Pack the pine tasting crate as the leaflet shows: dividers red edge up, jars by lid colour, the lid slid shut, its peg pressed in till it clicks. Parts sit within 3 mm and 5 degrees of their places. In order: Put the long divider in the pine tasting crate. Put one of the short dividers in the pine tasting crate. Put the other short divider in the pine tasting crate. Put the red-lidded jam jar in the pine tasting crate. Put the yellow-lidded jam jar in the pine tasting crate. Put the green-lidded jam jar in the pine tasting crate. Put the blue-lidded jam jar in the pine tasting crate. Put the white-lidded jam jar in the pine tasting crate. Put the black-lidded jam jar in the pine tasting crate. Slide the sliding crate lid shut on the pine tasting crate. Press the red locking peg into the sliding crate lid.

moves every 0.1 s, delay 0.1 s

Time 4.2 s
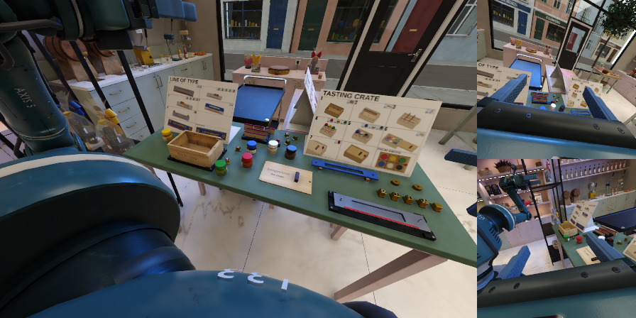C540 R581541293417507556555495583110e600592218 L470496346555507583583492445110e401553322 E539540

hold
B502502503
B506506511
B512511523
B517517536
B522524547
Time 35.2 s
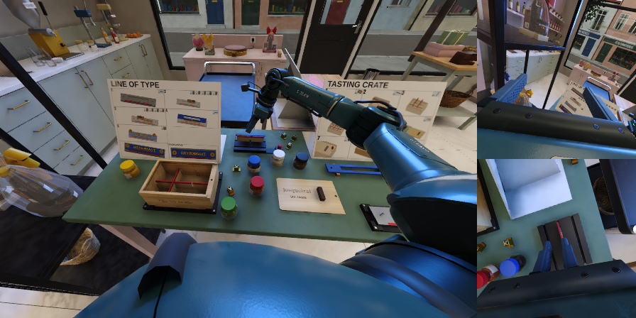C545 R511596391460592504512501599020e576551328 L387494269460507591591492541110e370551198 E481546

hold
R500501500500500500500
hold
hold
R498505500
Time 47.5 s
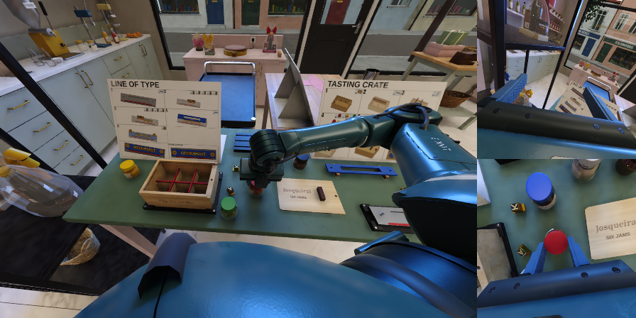C545 R515605329502596529600500495043e588548323 L387494269460507591591492541110e370551198 E481546

R500473501e500483502
R498461500
R489454501500497500500
R478455503500494500500
R464467505500490500500
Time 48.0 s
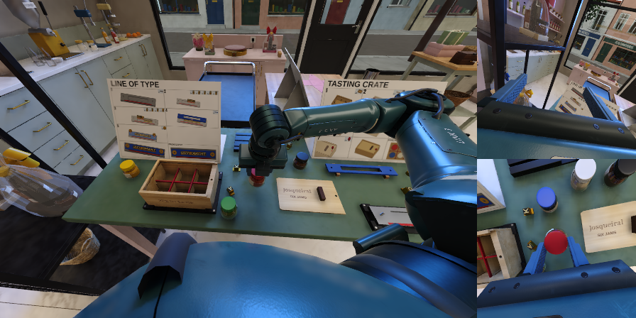C545 R513590329501596529600500497043e587540325 L387494269460507591591492541110e369551198 E481546

R453480506500487500500
R446491507501484500500
R445498507501484501500
R445501507500484501500e455498507
R445501507500484501500e455496504
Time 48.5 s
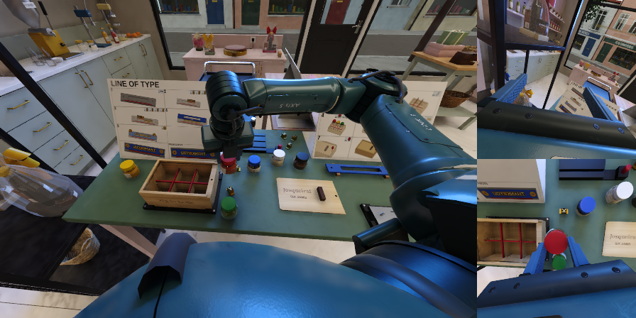C545 R490580332495596529598499520043e565536332 L387494269459507591591492541110e370551198 E481546

R444500507501484501500
R443500507501483501500
R445500507501484501500
R446501507500484501500
R449501506500485501500
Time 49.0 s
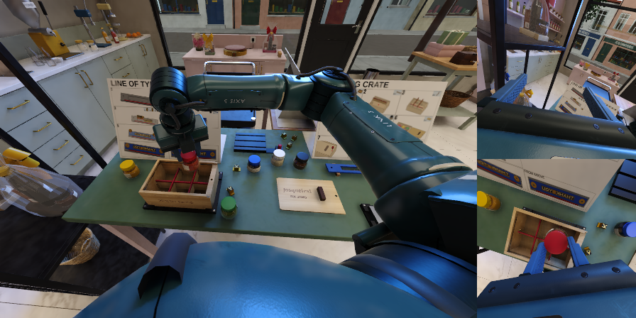C545 R461580336487596526588499547043e542535332 L387494269459507591591492541110e370551198 E481546

R455501506501487501500
R467500504501490501500
R480500503501494501500
R491500502
hold
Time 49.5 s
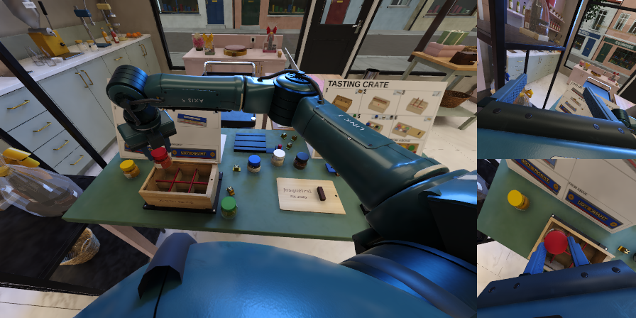C545 R440580338481596523576500565043e525535328 L387494269459507591591492541110e370551198 E481546

hold
hold
R500506500499499500500
R499514500
R500523500
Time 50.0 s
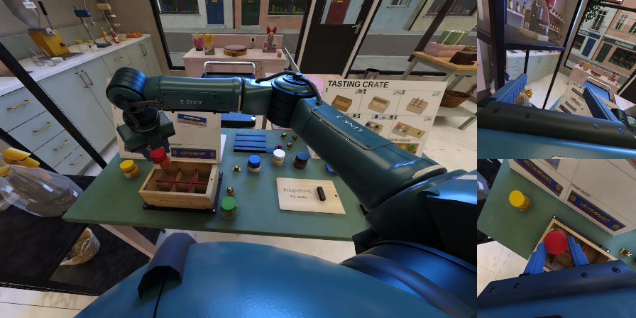C545 R439582339481596522576500565043e525536328 L387494269460507591591492541110e370551198 E481546

R500530499
R500533499
R500534499
R500527500
R500519500
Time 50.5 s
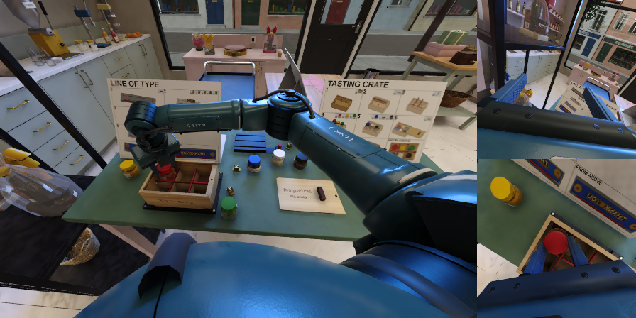C545 R439598338481596522576500565043e525543328 L387494269460507591591492541110e370551198 E481546

R501511500
R500506499
hold
hold
hold
hold
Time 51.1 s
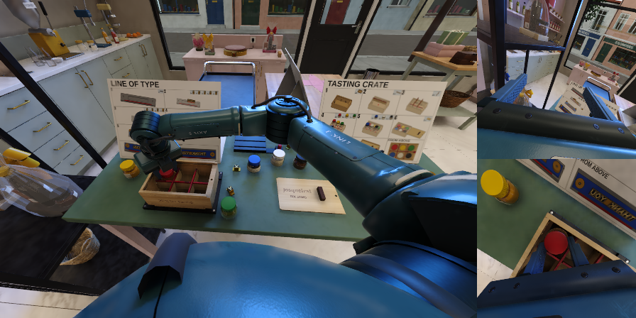C545 R439602339481595523576500565043e525546328 L387494269460507591591492541110e370551198 E481546

Le499500507
Le498501511
Le497503513
Le498501511
Le498500513
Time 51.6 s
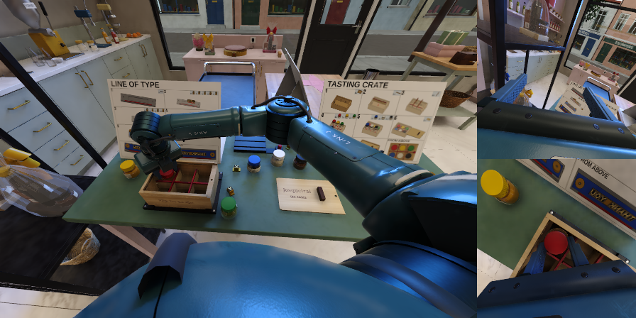C545 R439602339481595523576500565043e525546328 L387494269460507591591492541110e369552202 E481546

Le497503514
L500500501
hold
hold
hold
hold
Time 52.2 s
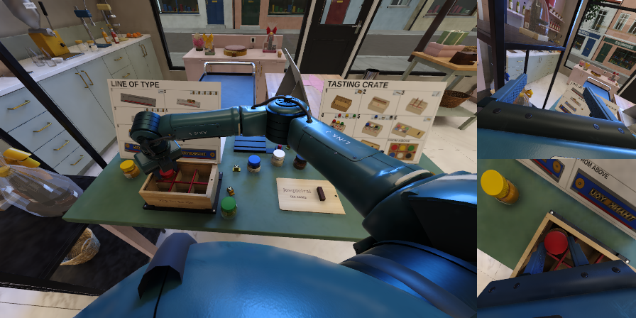C545 R439602339481595523576500565043e525546328 L387494269459507591591492541110e368552207 E481546

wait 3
R500502500 L496503498501503500460e501514513
R500500500500500500500 L492508494502507500460
L485516491503513499460
R500500501500500500510 L481525490504518499462e522559532
R500500501500500500505 L481538496502521498500e531561519
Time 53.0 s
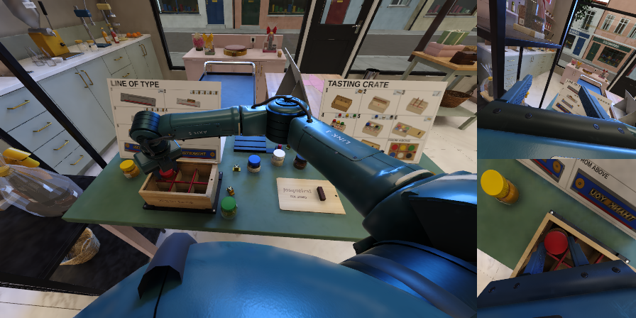C545 R439602338481595523576500565043e525546328 L383498266472504596596490528087e370564215 E481546

R500499500 L484547505498520498500e534554501
R500494500 L491550516493515498500e530540490
R501486500 L498551525488510498500
R504472500 L504549531486505498500
R510463500499501500500 L507548534485503498500
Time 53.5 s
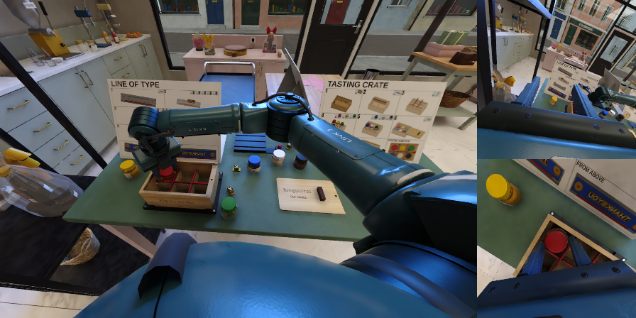C545 R440598339481595523576500565048e525545328 L377523273500514599599487502062e385589218 E481546

R527469501499504500500 L509545535484501498500
R545482503500508500500 L511543537483500498500
R556491504500510500500 L512542538483499499500
R559496504500510500514 L513541539483498500500e494494499
R558498503500509499500 L513540539483497500500
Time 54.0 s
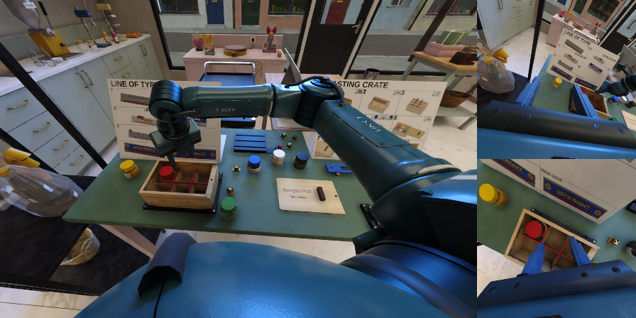C545 R459586339482595525582501557048e540539332 L383546292502542591599485504062e389593214 E481546

R558499503500509499500 L514538538483496500500
R559499503500510500500 L514537539483495500500
R559499503500510500500 L515536540483495500500e485483527
R558498503500510499500 L515536539483495500500e491487538
R559498504499510499500 L515535539483495500500e498492546
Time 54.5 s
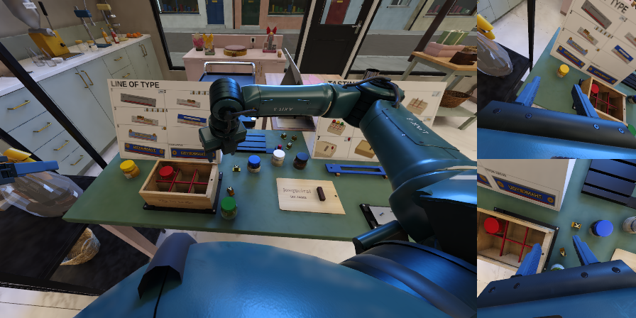C545 R489585341487595528591500542062e568539331 L390567313497568574598488515062e383586221 E481546

R559498503499510500500 L516534540483494501500e503492550
R559498503500510500500 L517533540483494501500e503486548
R558498503500510499500 L516534539483494501500e502480545
R557498503500509499500 L514534538484494501500e505480543
R554498503500509499500 L510534534486495500500e509486537
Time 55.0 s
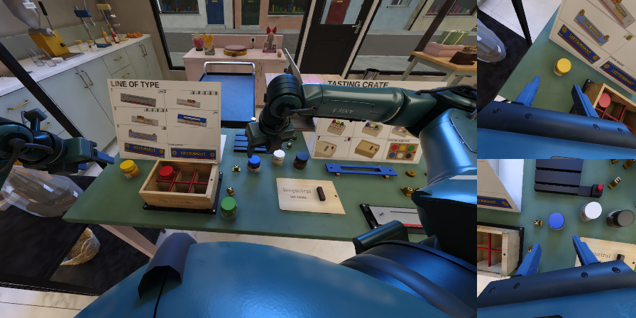C545 R519584342492595530597500525062e596538319 L399586333490587549596496527062e383579245 E481546

R548498502500508500500 L507532528490496500500e512494529
R535499501500506500500 L502526519495498500500
R522499501500504499500 L499516511498499501500
R510499501 L497507505
hold
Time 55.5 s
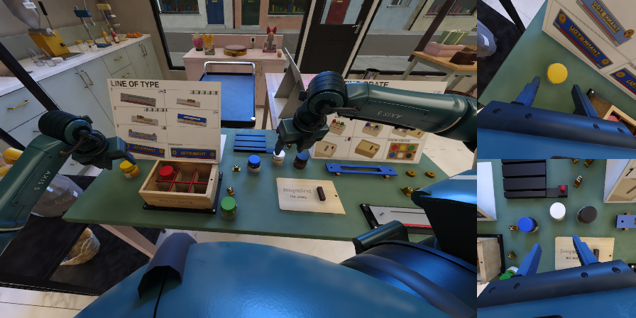C545 R538583343496595531599500515062e612537304 L402599344488592536595500531062e388576257 E481546

R500500500500500500500 L500500500
hold
L499500500
L498502504
L497505508501500499500
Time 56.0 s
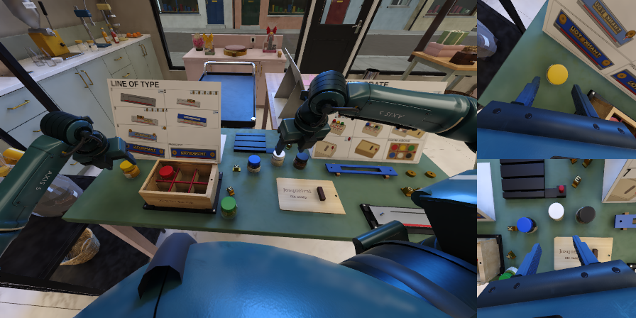C545 R539583343496595531599500514062e612537304 L401599344487592536595501531062e388576258 E481546

L497510511
L497513511
L498513508
L498509505
L499505502
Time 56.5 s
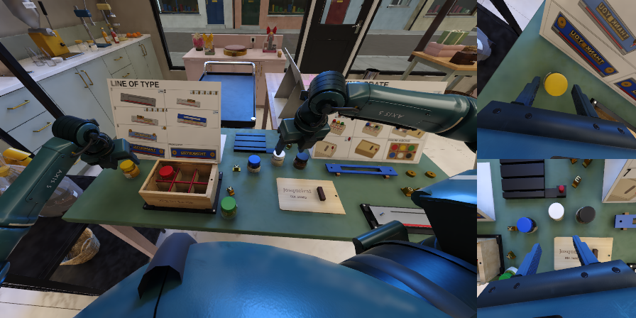C545 R539583343496595530599500514062e612537304 L400604349488592537595499531062e390577259 E481546

hold
hold
L500500500500500500460
L500501500500500500460
L500501500500500500460
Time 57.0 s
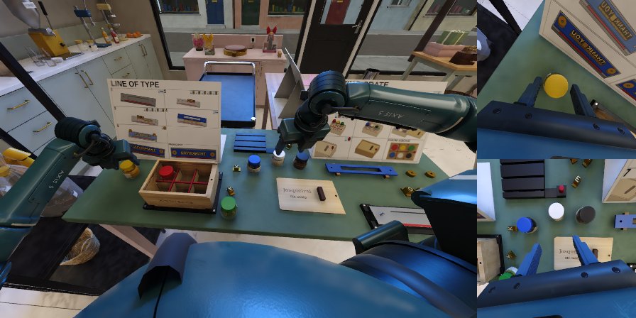C545 R539583343496595531599500515062e612537304 L400605349488592537595499531053e390577259 E481546

L500500500500500500460
L500500500500500500490
L500500500500500500490
L500500500500500500490
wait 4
L500494500
L500485500
L501470501
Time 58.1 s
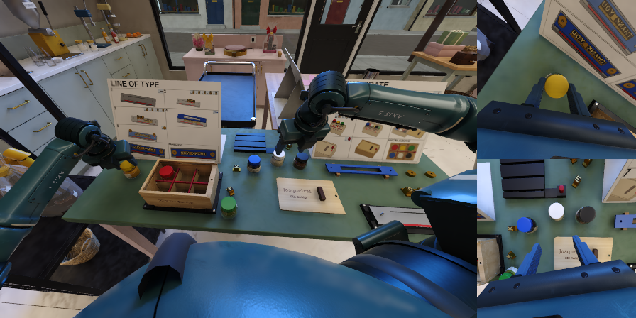C545 R539583343496595530599500514062e612537304 L400605349488592537595499531043e390577259 E481546

L503459500
L512453498
L523455495500501500500e496476513
L538466493500503500500e495474511
L547481491500504500500e497478510
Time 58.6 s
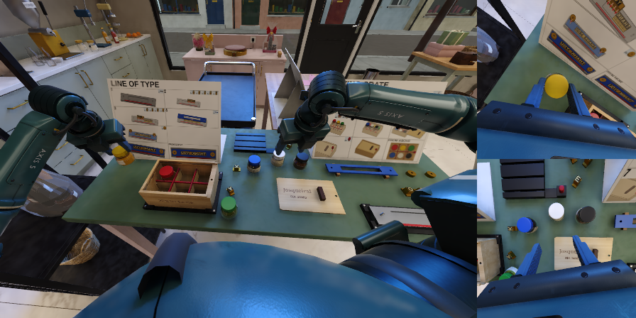C545 R539583343496595530599500514062e612537304 L405585348489592537595499531043e389569265 E481546

L554493490500504500500e502484511
L556498489500504500500e506488513
L557499489500504500500e509486516
L555500489500504500500e513489518
L551499490500504500500e515487519
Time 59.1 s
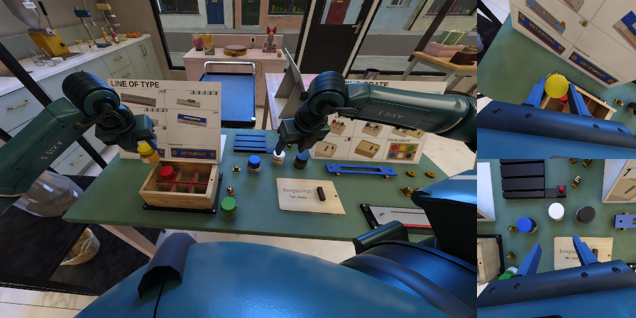C545 R539583343496595530599500514062e612537304 L432580343490592538597500524043e391560271 E481546

L546500491500503500500e513484517
L533499493500502500500e510484513
L521500495e506489508
L510500498499501499500e503495504
Le501500501
